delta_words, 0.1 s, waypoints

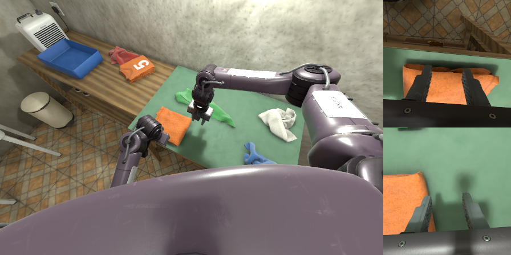R 34 636 377, -6 100 3, 89 7 -45, 42. L -156 639 265, -5 99 16, -91 -11 39, 43. Base. Head -10 62. Camera 728, 0 88 47, 100 0 0

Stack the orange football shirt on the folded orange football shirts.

R left 11 down 6 away 7 tipnear 1 tipleft 2 L right 21 down 5 away 7 tipaway 1 ccw 1 tipright 1 B500500500 E501500
